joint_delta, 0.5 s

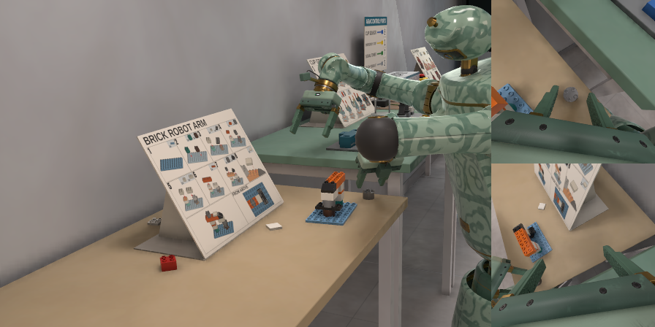R joints 121 70 -81 125 -106 82 -11, 534 -225 942, 41 40 -82, 70 -71 0, 109. L joints 111 12 -98 127 -137 62 29, 381 -119 810, 11 -61 -78, -98 -18 0, 54. Torso joints 133. Base. Camera 708 1354 1230, 1 -97 -23, -100 0 -5

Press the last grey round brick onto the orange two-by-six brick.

L469487477475465489502500 B500500500
